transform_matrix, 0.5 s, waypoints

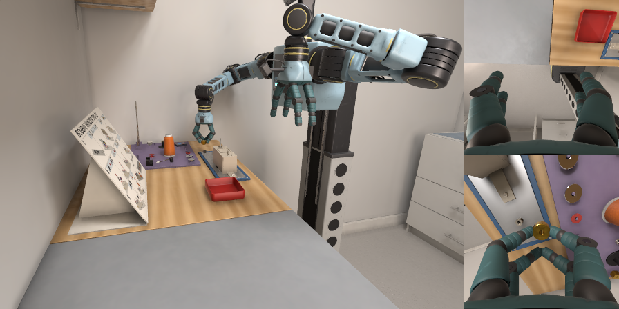R 365 -287 78, 1 -1 -100, 94 -34 1, 18, tips 18 -17 130, 19 17 130, -19 6 127, -19 -5 127. L 285 360 293, 0 0 -100, 0 -100 0, 112, tips 19 66 131, 19 -66 131, -19 -66 131, -19 66 131. Base. Camera 658 1001 406, -30 -91 -29, -95 31 2
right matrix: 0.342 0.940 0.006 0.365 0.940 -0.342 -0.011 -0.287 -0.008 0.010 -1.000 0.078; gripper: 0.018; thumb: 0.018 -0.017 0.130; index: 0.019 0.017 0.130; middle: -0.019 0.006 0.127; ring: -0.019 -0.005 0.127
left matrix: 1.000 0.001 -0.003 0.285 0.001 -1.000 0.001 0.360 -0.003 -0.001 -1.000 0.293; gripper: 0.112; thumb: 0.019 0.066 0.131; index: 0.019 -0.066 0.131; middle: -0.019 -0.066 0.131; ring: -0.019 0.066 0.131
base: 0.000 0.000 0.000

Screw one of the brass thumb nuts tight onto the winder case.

right matrix: 0.019 1.000 -0.004 0.326 1.000 -0.019 -0.003 -0.221 -0.003 -0.004 -1.000 0.043; gripper: 0.003; thumb: 0.018 -0.005 0.126; index: 0.019 -0.002 0.122; middle: -0.019 -0.002 0.123; ring: -0.019 0.002 0.123
left matrix: 1.000 0.001 -0.001 0.285 0.001 -1.000 0.000 0.360 -0.001 0.000 -1.000 0.292
